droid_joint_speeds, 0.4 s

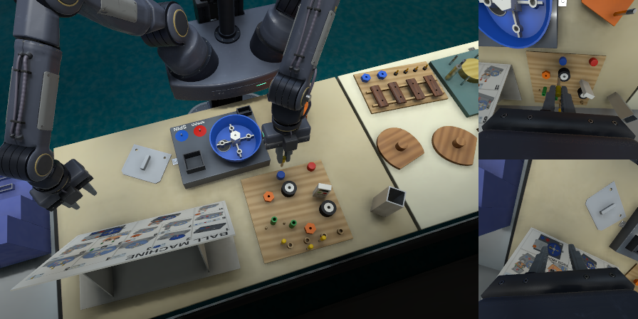R joints 28 29 -5 78 -16 63 -56, 455 -502 183, 0 0 -100, -49 87 0, 41. L joints -35 40 -10 101 -29 38 46, 481 21 167, 25 -1 -97, 5 100 0, 10. Torso joints 510. Base. Camera 781 -185 913, -40 11 -91, 27 96 0

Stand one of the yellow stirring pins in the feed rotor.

[0.00, 0.00, 0.00, 0.00, 0.00, 0.00, 0.00, 0.63, -0.60, -0.15, -0.03, 0.44, -0.03, -0.05, 0.57, 1.00, 0.000, 0.000, 0.000, 0.000]
